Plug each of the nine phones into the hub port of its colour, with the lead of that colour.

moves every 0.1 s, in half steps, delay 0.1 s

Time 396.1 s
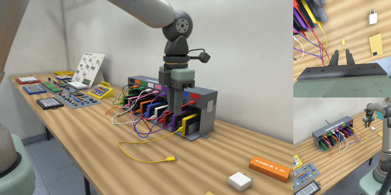C516 R521546376501600501538500408023e438453360

hold
R500500500
hold
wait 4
R498524499500504500500
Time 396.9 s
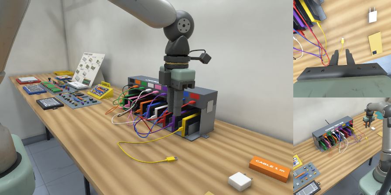C516 R521546376500600500538500408023e439453360

R499552497500506500500
R497576497500508500500
R495588496500508500500
R495592496500508500500
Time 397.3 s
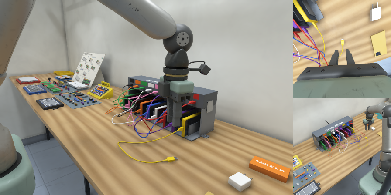C516 R521556375500600500535500406023e442455361

R497590497500508500500
R499582497500508500500
R499570497500506500500
R498550499
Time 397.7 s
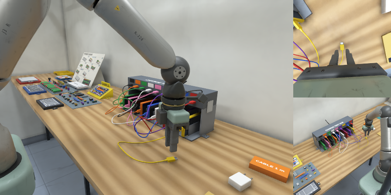C516 R520576375499600500529500404023e451461362

R498532499
R500516500
hold
hold
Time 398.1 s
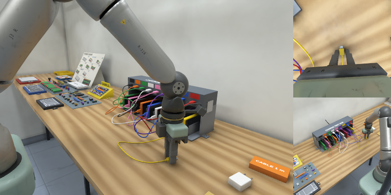C516 R520584374500600500528500404023e455464363

R500498500500500500477
hold
hold
hold
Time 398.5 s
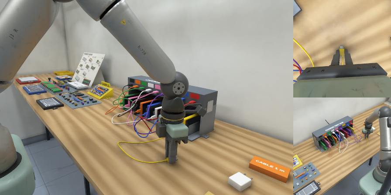C516 R520584374500600500528500404015e455464363

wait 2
R500474500
R500444500
R499418502500494500500
R500406500500488500500
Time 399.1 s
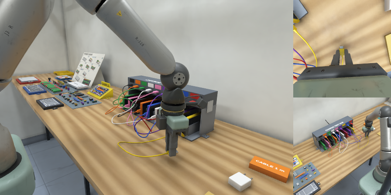C516 R520576374500600500528500404015e451461362

R500400500500486500500
R499402502500484500500
R502416511500484500500
R503434527500486500500
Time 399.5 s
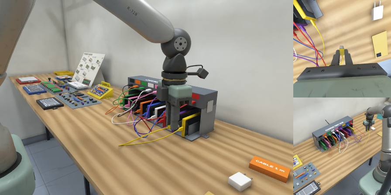C516 R520552376500600500540500409015e440454361

R503460555499486502500
R502482578499486502500
R505496594500484500500
R505500598500482500500
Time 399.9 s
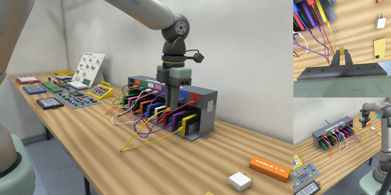C516 R520547388499600500549500413015e440454364

R504502600500482500500
R506502603501484498500
R504500602501484498500e526524532
R504500600500484500500e529526535
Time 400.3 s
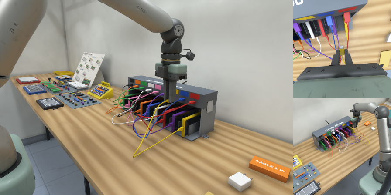C516 R521547411500600500560500420015e444458371

R508506597500490500500
R509512589
R512520563
R513522533
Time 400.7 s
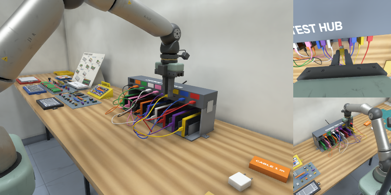C516 R523548431500600499565500424015e451464380

R509514514
R503504503
hold
hold
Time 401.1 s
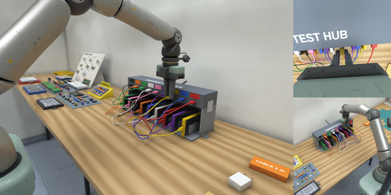C516 R524551434500600500565500424015e453468384

R501500498500498500500
hold
hold
hold
R505500504
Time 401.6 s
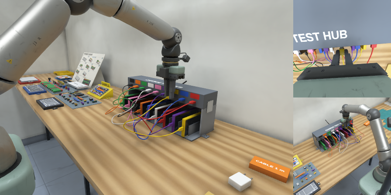C516 R525551433500600500565500424015e453468383

R510500508
R512500509
R510500508
R512500509
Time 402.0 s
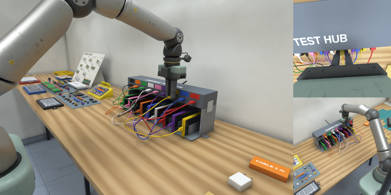C516 R527551435500600499565500424015e455470385

R513500511
R516500515
R517500513
R513500511
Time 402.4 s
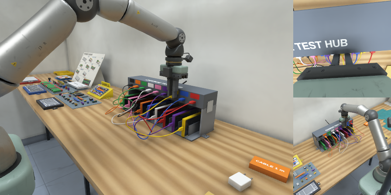C516 R528551436499600499565500424015e457472386

hold
hold
R507500505
R501500503504500495510
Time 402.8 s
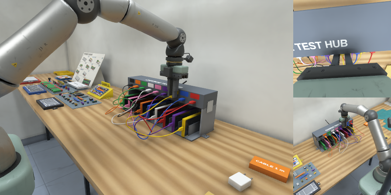C516 R528551436498600498565500424015e457473387

R499500502503500497508
hold
hold
hold
hold
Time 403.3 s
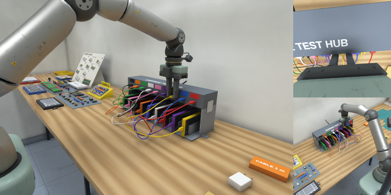C516 R528551437500600500565500424023e456471386

R497480497
R494458493500500500537
R492446493503500497500
R490448492507500492500
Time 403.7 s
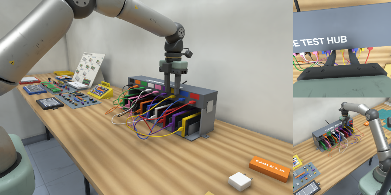C516 R527544436501600501565500424060e454468384

R477452481509500488500
R461458468511500487500
R455466461511500487500
R457472462509500488500
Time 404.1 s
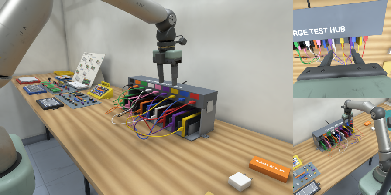C516 R521535431509599508565500424060e445459378

R466480472507500492500
R477486481504500495500
R490494492
hold
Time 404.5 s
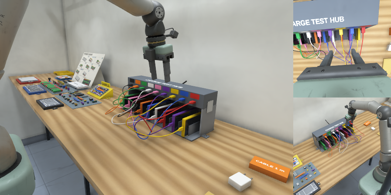C516 R515531425515598512565500424060e432451371

R500500500500500500500
hold
hold
hold
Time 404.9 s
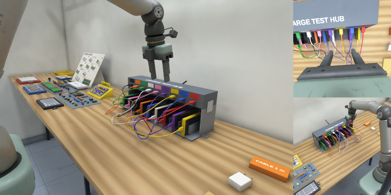C516 R514531425515598512565500424060e432451371

hold
hold
hold
hold
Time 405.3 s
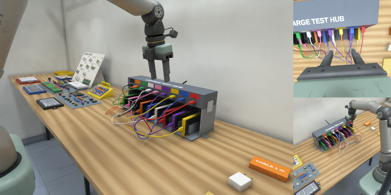C516 R515531425515598512565500424060e432451371

hold
hold
hold
hold
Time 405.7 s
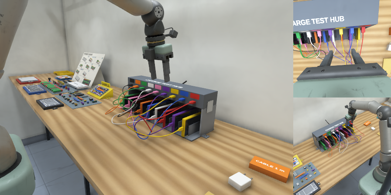C516 R515531425515598512565500424060e432451371

done
